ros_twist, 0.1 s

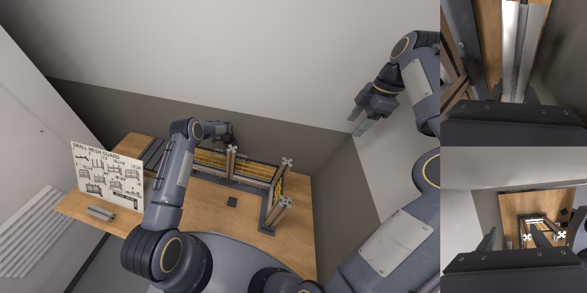R 566 -280 492, 0 0 -100, -100 0 0, 70. L 633 124 75, 0 -28 -96, 100 1 0, 40. Base. Camera 49 24 839, 63 20 -75, 31 -95 0

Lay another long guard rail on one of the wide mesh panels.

right_twist: {linear: {x: 0.000, y: 0.000, z: 0.000}, angular: {x: 0.00, y: 0.00, z: 0.00}}
right_gripper: {position: 0.070}
left_twist: {linear: {x: -0.035, y: -0.126, z: 0.189}, angular: {x: 0.00, y: 0.00, z: 0.00}}
left_gripper: {position: 0.000}
cmd_vel: {linear: {x: 0.000, y: 0.000}, angular: {z: 0.00}}
